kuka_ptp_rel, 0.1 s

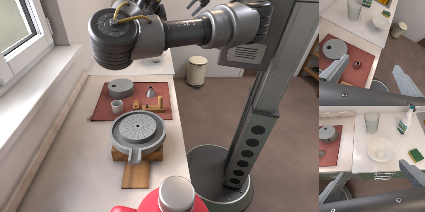R joints 68 114 -59 140 -46 3 -85, 366 -469 379, 66 23 -72, 45 -88 13, 110. L joints 86 46 -56 141 -69 0 -47, 427 101 417, 26 -69 -67, -85 -50 18, 92. Torso joints 829. Base. Camera 128 878 659, 25 -75 -62, -95 -32 0

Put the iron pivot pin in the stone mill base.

R: PTP_REL {A1 -1.55, A2 -5.68, A3 2.27, A4 0.54, A5 -4.05, A6 -4.13, A7 0.32}
L: PTP_REL {A1 -1.06, A2 -0.37, A3 -3.50, A4 -0.22, A5 -0.50, A6 -2.95, A7 -0.03}
L: GRIP(85.5)
SET_torso({t1 1.6})
